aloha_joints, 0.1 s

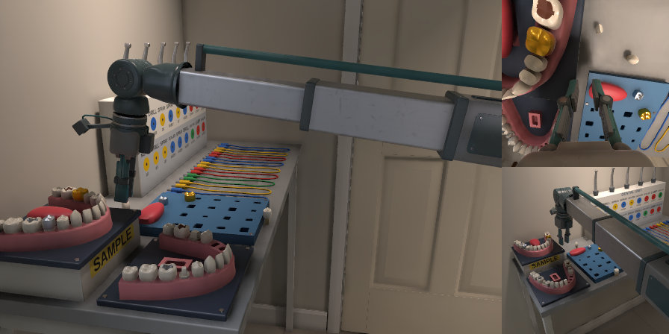R joints 3 97 201 202 3 -87 -14, 944 -38 949, 16 4 -99, 18 -98 -1, 22. Torso joints 584. Base. Camera 538 674 1241, 19 -94 -30, -98 -20 -1
[0.055, 1.686, 0.201, 0.202, 0.049, -1.524, -0.239, 0.22, 0.584, 0.000, 0.000, 0.000]

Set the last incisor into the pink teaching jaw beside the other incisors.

[0.097, 1.660, 0.215, 0.215, 0.154, -1.363, -0.488, 0.23, 0.584, 0.000, 0.000, 0.000]
